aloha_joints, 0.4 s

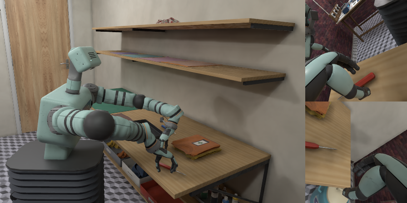R joints 104 80 -103 128 66 -67 108, 505 -229 888, 2 0 -100, 100 -2 2, 40, tips 13 13 104, 18 65 105, 3 65 105. L joints 87 28 -64 68 140 -92 -42, 515 -34 877, -1 0 -100, 53 85 0, 44, tips 13 -11 105, 18 -67 106, 3 -68 106. Torso joints 184. Base. Camera 394 -1103 1431, 5 96 -27, 100 -5 3
[1.527, 0.484, -1.121, 1.179, 2.437, -1.611, -0.730, 0.54, 0.013, -0.011, 0.105, 0.018, -0.067, 0.106, 0.003, -0.068, 0.106, 1.813, 1.391, -1.803, 2.229, 1.152, -1.169, 1.886, 0.49, 0.013, 0.013, 0.104, 0.018, 0.065, 0.105, 0.003, 0.065, 0.105, 0.184, 0.000, 0.000, 0.000]

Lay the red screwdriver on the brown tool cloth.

[1.561, 0.351, -1.121, 1.020, 2.491, -1.730, -0.839, 0.55, 0.013, -0.011, 0.105, 0.018, -0.067, 0.106, 0.003, -0.067, 0.105, 1.796, 1.460, -1.804, 2.223, 1.142, -1.114, 1.802, 0.49, 0.013, 0.013, 0.104, 0.018, 0.066, 0.105, 0.003, 0.066, 0.105, 0.184, 0.000, 0.000, 0.000]
